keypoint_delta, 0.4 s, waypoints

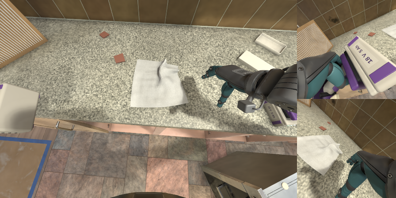R 231 376 183, 1 100 -1, -25 1 97, 96, tips 15 -12 123, 21 106 124, 4 106 125, -13 107 122. L -438 342 89, 14 99 -10, 10 -11 -99, 8, tips 17 -34 123, 22 -59 124, 5 -57 124, -12 -62 121. Head 0 69. Camera 1398, 0 93 36, 100 0 0

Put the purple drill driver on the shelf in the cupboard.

R500500499t500500500i500500500r500500500 L480578459528489488534491472t502477491i499514495m500504498r501507497
